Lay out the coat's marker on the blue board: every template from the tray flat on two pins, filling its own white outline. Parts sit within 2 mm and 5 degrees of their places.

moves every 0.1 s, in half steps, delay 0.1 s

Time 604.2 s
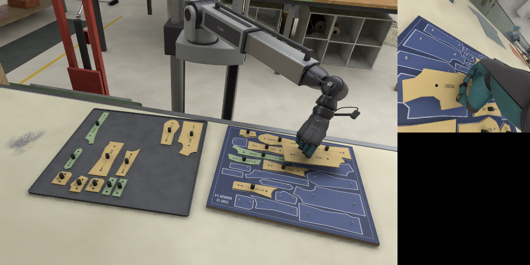C539 R602652421501600501438502422000t518536604i519558604m507532573r492529566l483530558e598601465

R541518509500516498500
R525524506502510498500
R510522501
R504514500
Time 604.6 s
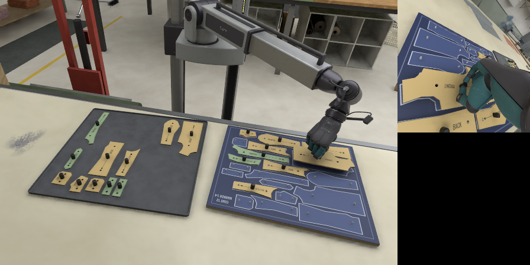C539 R610656423501600501429502429000t518536604i519558604m507532573r492529566l483530558e610604464

R500506500500500500500
hold
hold
hold
R498500496500498498500
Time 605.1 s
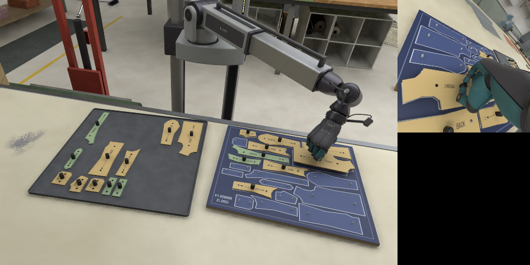C539 R610658423501600501429502430000t518536604i519558604m507532573r492529566l483530558e611606464

R498504496500496496500
R496510496
R496514498
R498512498500500498500
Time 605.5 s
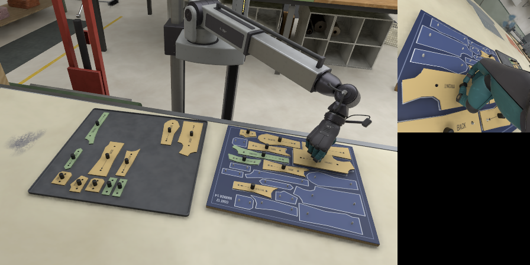C539 R610659422503600501430503428000t518536604i519558604m507532573r492529566l483530558e610607464

R500508500
hold
R498500500
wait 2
Rt499501499i501496498
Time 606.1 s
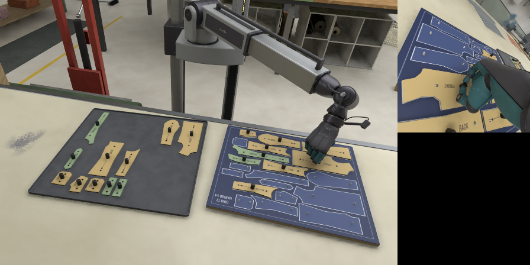C539 R610661423504600501430503428000t518536604i519558604m507532573r492529566l483530558e610608464

R498500498t500500499i500499499r500500499
R498502498t500499500i500501500r500500501
Rr499500500
R498498500t500499500i500501500r500500499
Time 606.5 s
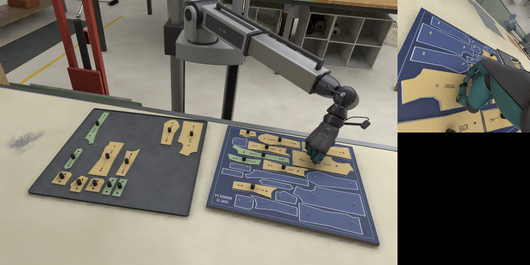C539 R610661422504600501430503428000t517535604i519559604m507532573r492529567l483530558e610609464

R498494500t500499500r500500499
R498488500t500497500i499503501
R492478501t500493501i498508501m500501503r500500503l500500502
R484470503t500495501i499506501m500502506r499501506l500499505
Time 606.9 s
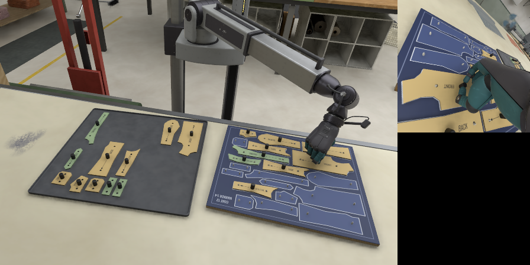C539 R610660423504600501430503428000t517533604i519561604m507532573r492529567l483530559e610608464

R467476509500504500500t500498499m500501505r499501506l499501508
R449490514500506500500t500500499m500501503r499502506l500501505
R425498522500508502500m500501503r500502504l500501503
R408500527500508502500r500501503l500501502
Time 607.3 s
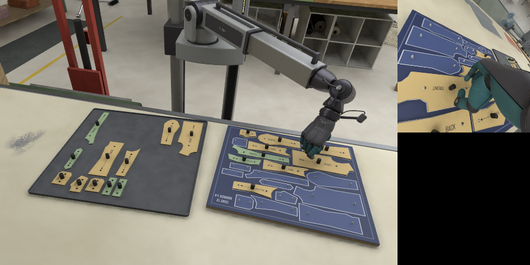C539 R604656424504600501429503430007t517528604i518567605m507534579r491530574l482531565e604604466

R392500530500510500500m499501503r500501502l500501502
R388500533500510500500m499501503l500501504
R384498535500512502500m500501503r500500501l500501504
R384498535500512502500m500501503l500501502
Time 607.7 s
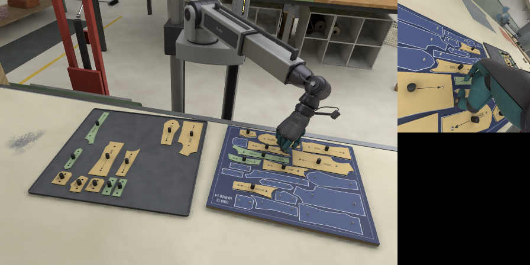C539 R583656431504600500424503435008t517528604i518567605m506535582r491531577l482532568e587604473

R384500533502512502500m500501503l500501501
R384500533502512502500m500501503l500500501
R384500533500512502500
R384500535500512502500
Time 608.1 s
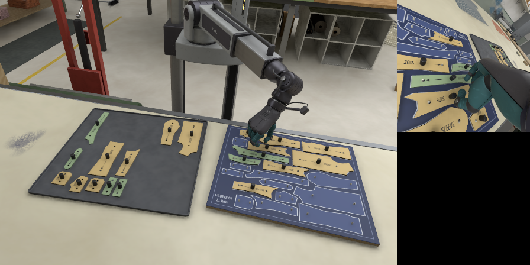C539 R560656438503600500419503441008t517528604i518567606m506536586r491531578l482532570e567604479

R386500535500512502500
R384500533500512502500
R384500533500510502500
R384500533502510502500
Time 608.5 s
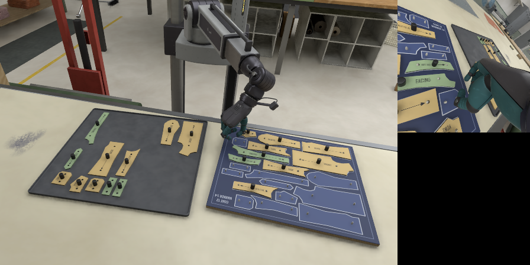C539 R536656445503600499415502448008t517528604i518567606m507536587r491531579l482532570e548604486

R384500535502512502500
R386500533500512502500
R384500533500512502500
R384500533500512504500
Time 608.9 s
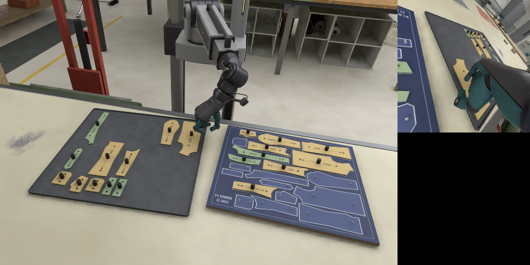C539 R512656453502600500411502455008t517528604i518567606m507536587r491531579l482532570e529604493

R390502533500512504500
R400504530500510502500
R418508524500508502500
R435512517500506502500
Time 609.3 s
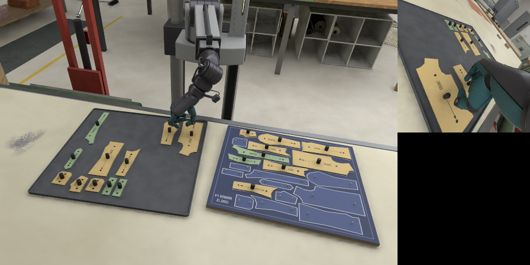C539 R490656460501600500408501462008t517528604i518567606m507536587r491531579l482532570e513604498

R457514511500504502500
R472514506
R486512503
R492508501500502500500
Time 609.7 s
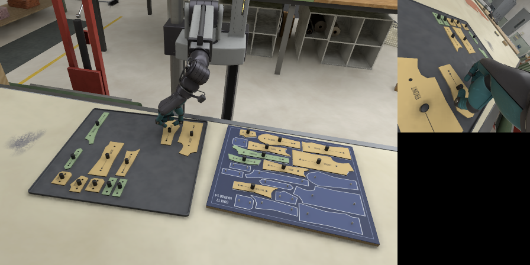C539 R480659463501600499406500465008t517528604i518567606m507536587r491531579l482532570e505606501

hold
hold
hold
R502510498t500504500i501496499
R502518498t500505500i501495499
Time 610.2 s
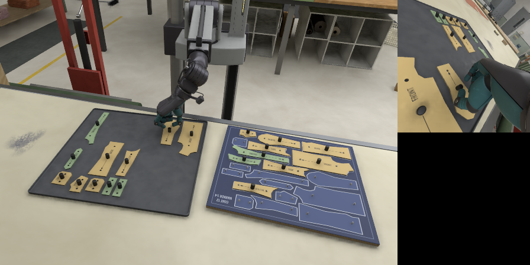C539 R479660463501600499406500466008t517528604i518567606m507536587r491531579l482532570e505607501

R502522498i501495499
R500518500i500495499
Rt500501500i500495499
Rt500502500i501495499
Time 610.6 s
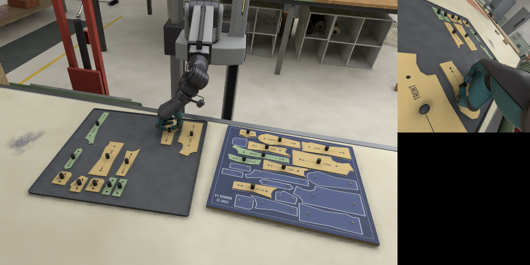C539 R480664463500600499406500465001t517533604i519561604m507536587r491531579l482532570e505610500

R498500498i500500501
Rt500501499i500499499m500500499r500500498l501500500
Rt500503498i500497498m500498496r500499496l501499497
Ri501496497l501499496
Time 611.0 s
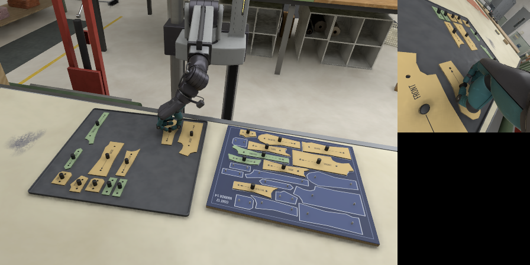C539 R480664463500600499406500465000t517534604i519559605m507536587r491531578l482532570e505610500

Rt501504498i501495497m500498496r500499496l502499496
Rm500498496r500499496l502500496
R500492498i501495498m500498496r500499496l501499496
R500482498m500499496r500499496l501500497
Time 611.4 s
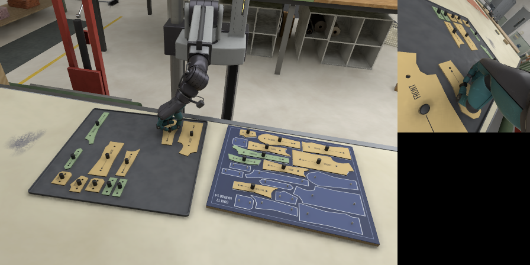C539 R480664463500600499406500466000t518535604i519559604m507534581r492530574l483531565e505610500

R504468498m500499496r500499496l500500497
R512462493500496500500m500499496r500499496
R529462486502490500500
R548470476502484500500m500500497r500500496l501500499
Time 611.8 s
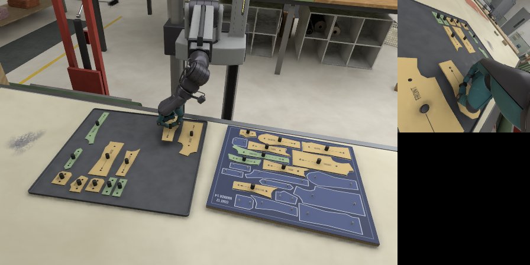C539 R481658462500600499406500465000t518536604i519559604m507532576r492529570l483531561e506605500

R570474467500478500500
R585480461500474500500
R597488456500470500500
R603496452500466498500
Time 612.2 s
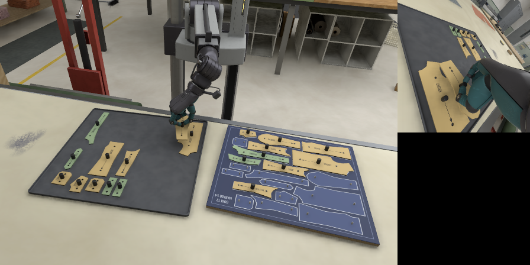C539 R494652456500600500413500451000t518536604i519559604m507532574r492529567l483530559e515601497

R606500450500464498500
R606502450500466498500
R606500450500466498500
R607500452500466498500
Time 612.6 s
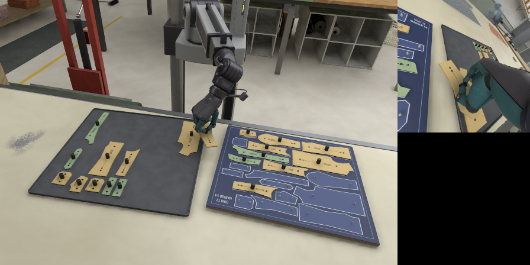C539 R517652446500600501427500432000t518536604i519559604m507532574r492529567l483530559e530601492

R607500452500466498500
R607502452500464498500
R604502450500464498500
R606500450500466496500
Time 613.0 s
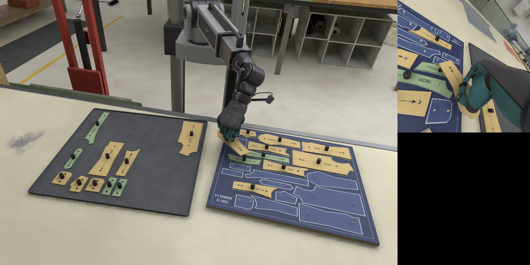C539 R539652436499600501446500416000t518536604i519559604m507532574r492529567l483530559e544601485

R606500450500466496500
R607500452500466498500
R607500452500466498500
R605500452500466498500
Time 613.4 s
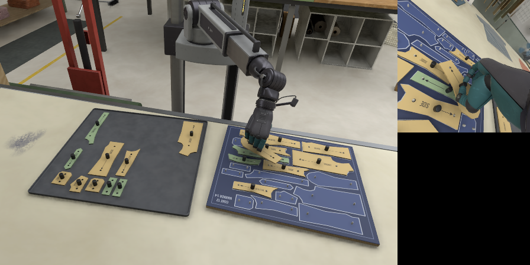C539 R562652426500600501468501405000t518536604i519559604m507532574r492529567l483530559e558601476

R606502450500464498500
R606502450500464498500
R606500450498466498500
R604500450498466498500
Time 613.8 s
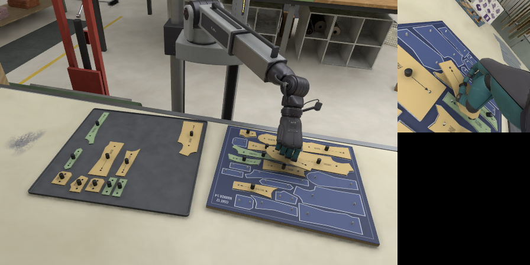C539 R584652416499600502492502400000t518536604i519559604m507532574r492529567l483530559e572601466

R599500454500468498500
R591500457500470496500
R575504464500476496500
R558510471500480498500
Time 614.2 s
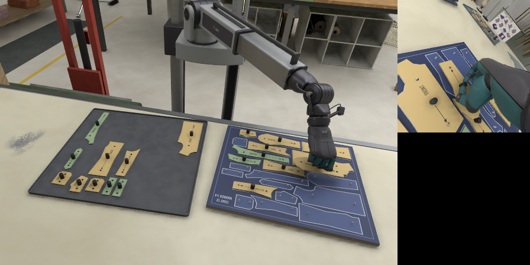C539 R605652407499600501515502401000t518536604i519559604m507532574r492529567l483530559e586601455

R539520481500486498500
R523524488500492498500
R510522493t499502498m500501499r500500497
R502514496
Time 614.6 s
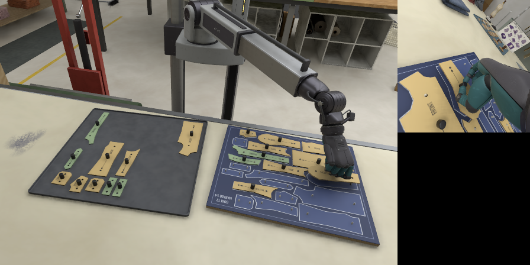C539 R615656403499600502525502403000t518536604i519559604m507532574r492529567l483530559e592604449

R500506498
hold
hold
hold
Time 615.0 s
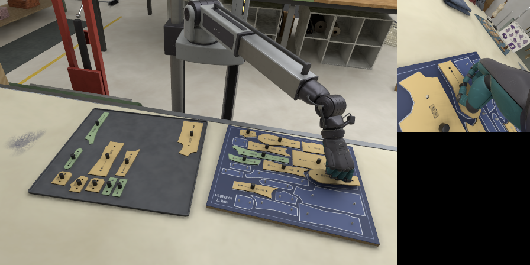C539 R616658402500600501526502403000t518536604i519559604m507533573r492529566l483530559e592606449

R496502500500504498500
R496504498500508498500
R496510498
R498514500
R498514500
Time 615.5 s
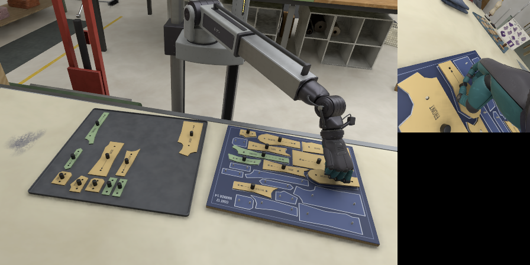C539 R615659402501600501522501402000t518536604i519559604m507533573r492529566l483530559e592607449

R498508500
hold
hold
hold
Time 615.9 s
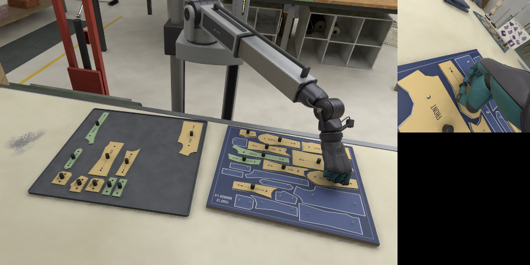C539 R615661402501600501522501402000t518536604i519559604m507533573r492529566l483530559e592609449

R498500500t500501499i500497498r500500499
R498502500t499500500i500499500r500500501l499500500
Rt500499500i500501500r499500500l500500499
R498498498t500499500r500500499l501500500
R498494498t500499500i500501500r500500499l501500500
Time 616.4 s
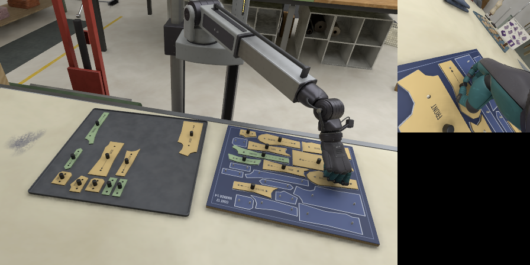C539 R615661402500600501522501402000t517535604i519560605m507533573r492529567l483530558e592609449

R498488500t500498500i500501500
R498476500t500494500i500505501m500500501r500500501l500500501
R500464500t500493501i499507501m500501507r499501504l500500506
R500464498t500496500i499505501m500502508r499501506l500500505
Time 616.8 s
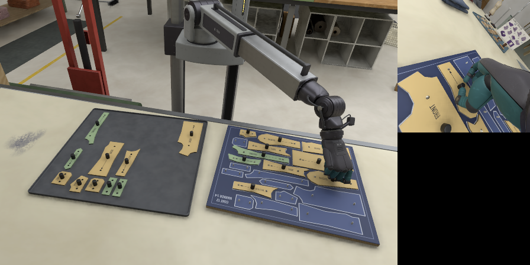C539 R615658402500600501522501402003t518530604i519564605m507533573r492529567l483530559e592607449

R498474498i499502500m500502508r499501506l499502509
R498488500t500501499m499502507r500502506
R498496500r500501503
Rr500501502l500501503
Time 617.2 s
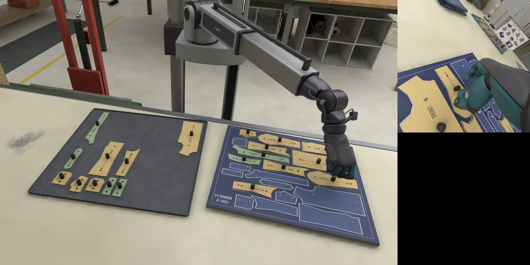C539 R615653402500600501522501402008t518528604i518567606m506535584r492531576l482532568e592602449

Rm500501502
B501500500
Rl500500502 B508504500
Rm500500501 B522510500
B536516500
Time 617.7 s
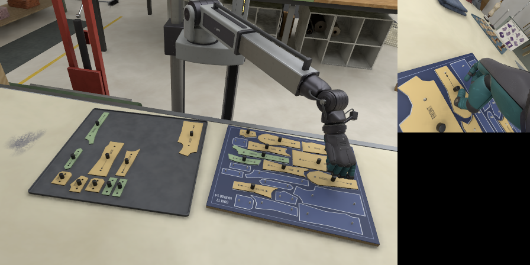C539 R615653402501600501522501402008t518529604i518567606m506536586r491531578l482532570e593602448

R499506492502502500500 B545519500
B547521500
B544519500
B535515500
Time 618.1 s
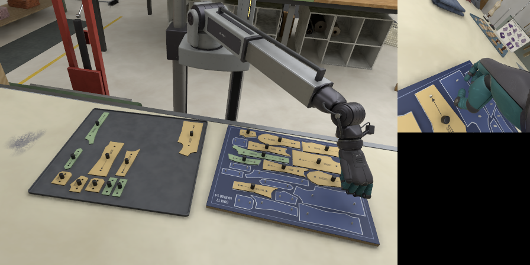C539 R620654383501600502521502402008t518529604i518567606m506536587r491531578l482532570e598602430

B520509500
hold
hold
hold
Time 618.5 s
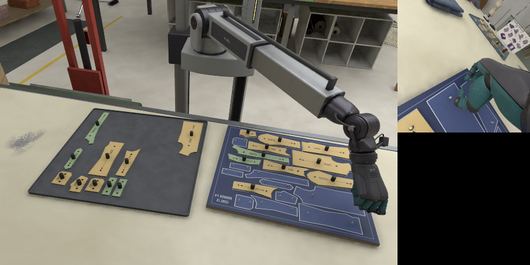C539 R623654373501600502521502402008t518529604i518567606m506536587r491531578l482532570e600602420

hold
hold
hold
hold
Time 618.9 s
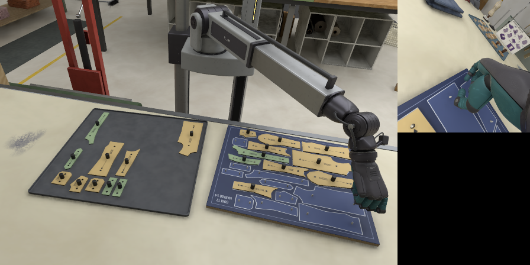C539 R623653373501600502521502402008t518529604i518567606m506536587r491531578l482532570e601602420

R494498502
R490500505500498500500
R477500514500494500500
R462500525500488500500
R443500539500482500500
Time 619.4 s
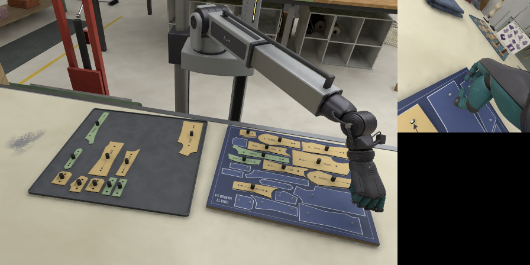C539 R621653375500600502523501403008t518529604i518567606m506536587r491531578l482532570e598602422

R425500548500478500500
R412500557500474500500
R404502562502472500500
R401502566502472500500
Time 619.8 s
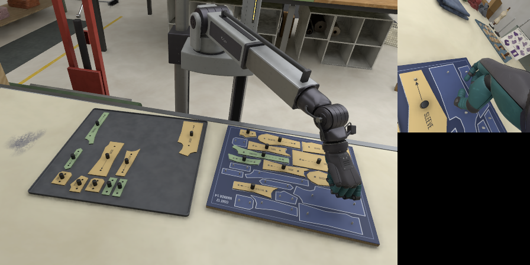C539 R607654384500600501538501407008t518529604i518567606m506536587r491531578l482532570e582602431

R399502566502470500500
R399502566502470500500
R401502566502470500500
R401502566502470500500
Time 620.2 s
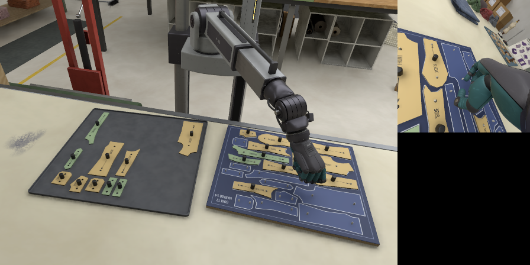C539 R587654398500600501556501417008t518529604i518567606m506536587r491531578l482532570e560603442

R399502566502470500500
R399500564502470500500
R401500564502470500500
R401502566502470500500
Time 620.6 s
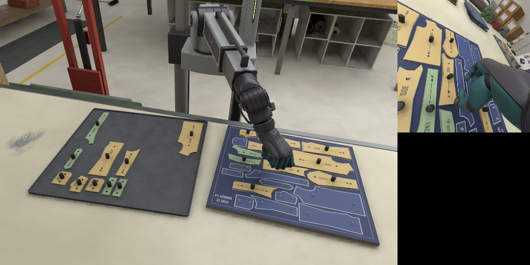C539 R567654412500600500573500431008t518529604i518567606m506536587r491531578l482532570e539603453

R399504566502470500500
R401502566502472500500
R401502564502470502500
R399502566502470502500
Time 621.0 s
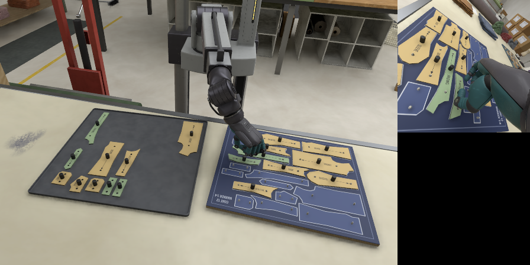C539 R547655426500600499585499448008t518529604i518567606m506536587r491531578l482532570e520603462

R397504566502470500500
R399504566502470500500
R399502566502470502500
R403502564502470502500
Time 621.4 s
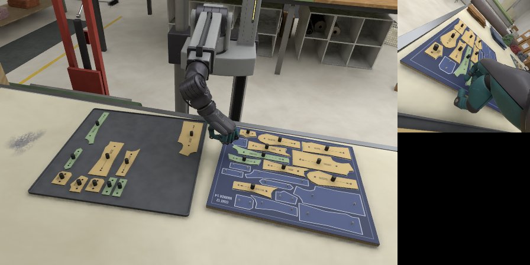C539 R526655440501600499594499467008t518529604i518567606m506536587r491531578l482532570e502604471

R410502557504472502500
R421506548504476502500
R435512539502482502500
R452516530502486502500
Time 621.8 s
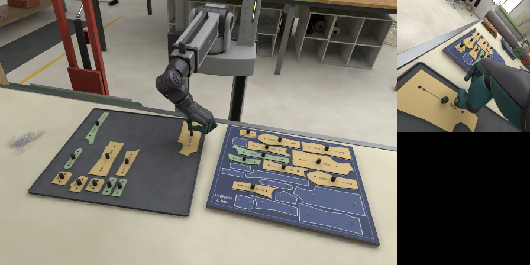C539 R508656452500600499599499486008t518529604i518567606m506536587r491531578l482532570e487604477

R469516518504490502500
R483514507
R490512503502498500500
hold
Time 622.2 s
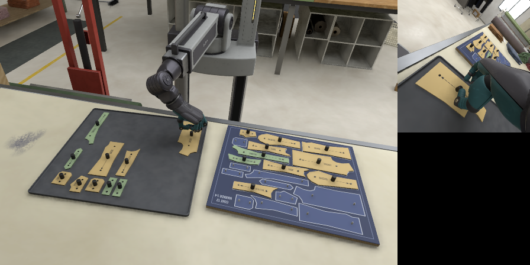C539 R501659457500600499600500493008t518529604i518567606m506536587r491531578l482532570e482606478

hold
R498502498
R500510496t500504500i501496499
R500518494t500505500i501495499
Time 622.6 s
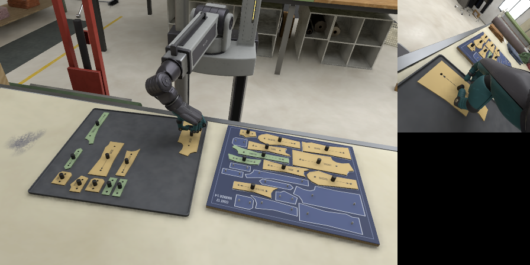C539 R501660457500600500600500493008t518529604i518567606m506536587r491531578l482532570e481607478

R500520494i501495499
R498518496500498500500i500495499
Rt500501500i500495499
Rt500502500i500495499
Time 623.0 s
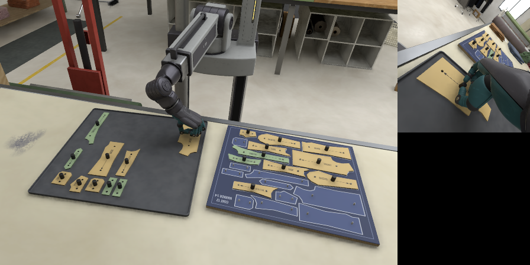C539 R501664456500600500600500494000t518534604i519561604m506536587r491531578l482532570e481610477

R500500500t500501500i500499500
Rt500501499i500498499m500500499r500500499l501500499
Rt501502498i501497498m500498496r500499496l502499496
hold
Rt500504498i501495497m500498496r500499496l502499496
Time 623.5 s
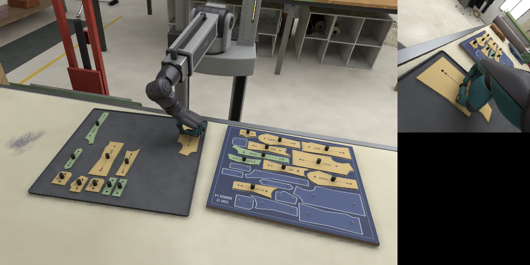C539 R501664457500600500600500494000t518534604i519559604m506536585r492531577l482532569e481610477

Rm500498496r500499496l501499496
R498492498m500498496r500499496l501499496
R500482498i501495498m500499496r500499496l501500497
R504468496500502500500m501499496r500499496l501500498
